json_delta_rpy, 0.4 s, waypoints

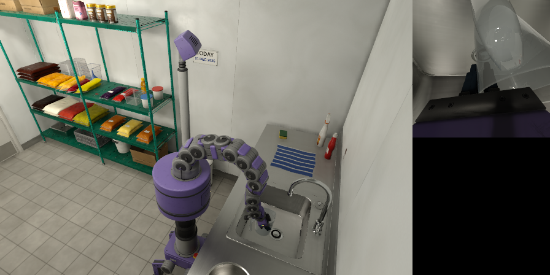R 545 55 99, 44 23 -87, -35 93 7, 14. Base. Camera 533 -957 1425, -30 76 -57, 93 36 0

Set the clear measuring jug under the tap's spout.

{"arm": {"position": {"x": 24.7, "y": -5.0, "z": 19.1}, "rotation": {"roll": -0.1, "pitch": 0.0, "yaw": -6.5}, "grip": 0.00}}
